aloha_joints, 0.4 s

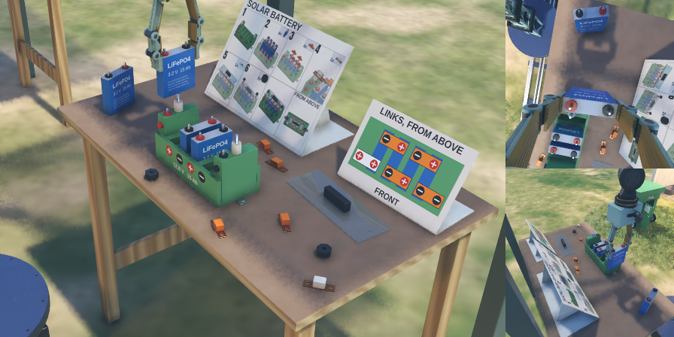R joints 31 32 124 2 23 52, 557 -318 1033, 1 1 -100, 100 9 1, 99. Torso joints 231. Base. Camera -320 -1713 1787, 53 65 -55, 79 -61 3
[0.549, 0.563, 2.168, 0.027, 0.406, 0.909, 0.56, 0.231, 0.000, 0.000, 0.000]

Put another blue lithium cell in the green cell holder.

[0.629, 0.506, 2.107, -0.002, 0.526, 0.894, 0.51, 0.231, 0.000, 0.000, 0.000]
